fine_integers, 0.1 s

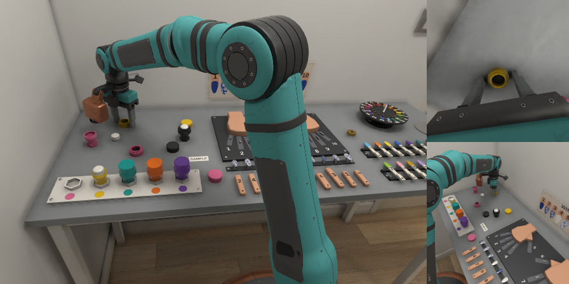R 559 585 15, 0 0 -100, -35 -94 0, 59. Camera -226 234 527, 81 3 -59, 8 -100 5
55870,58472,1468,30874,-5610,22,5940

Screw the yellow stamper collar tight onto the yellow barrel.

55817,58512,1457,30872,-5608,17,1940
